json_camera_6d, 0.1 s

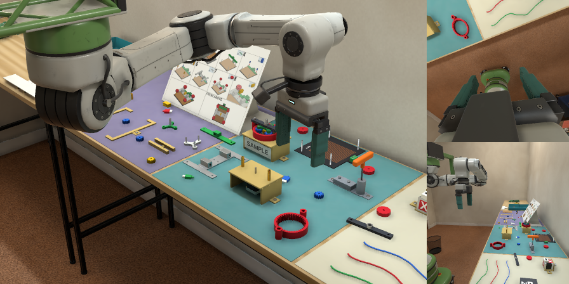R 170 13 1173, 3 88 47, 54 38 -75, 94. Base. Camera 934, -3 -88 -47
{"arm": {"position": [0.170, 0.013, 1.173], "rotation": [0.840, -0.276, 0.467, 0.542, 0.384, -0.748], "gripper": 0.094}, "base": [0.000, 0.000, 0.000]}

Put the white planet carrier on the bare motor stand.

{"arm": {"position": [0.170, 0.013, 1.174], "rotation": [0.840, -0.276, 0.467, 0.542, 0.383, -0.748], "gripper": 0.094}, "base": [0.015, 0.012, 0.009]}
